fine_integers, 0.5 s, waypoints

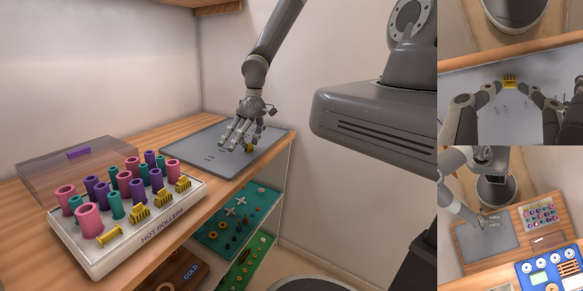R 502 25 51, -1 5 -100, -15 99 5, 32, tips 0 -29 176, 30 124 157, 0 26 178, -30 121 160. Base. Camera -97 494 392, 79 -44 -43, -49 -87 -2
50184,2513,5097,2360,-31278,-806,3173,0,-2892,17552,3034,12437,15695,0,2611,17783,-3034,12132,16004,0,0,0

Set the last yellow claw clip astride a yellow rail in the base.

50175,2516,5003,2365,-31281,-802,2199,0,-2372,17549,3034,12406,15702,0,2049,17786,-3034,12505,15646,22,5,5
